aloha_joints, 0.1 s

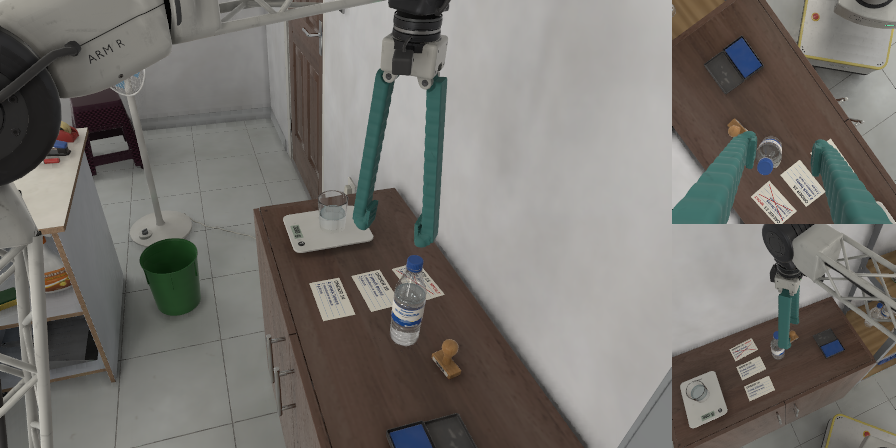R joints 24 9 79 0 92 154, 674 -268 334, 0 0 -100, -4 100 0, 80. Torso joints 190. Camera 23 -495 829, 71 37 -59, 48 -88 2
[0.411, 0.160, 1.381, -0.002, 1.602, 2.686, 0.42, 0.190]

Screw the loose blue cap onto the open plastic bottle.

done
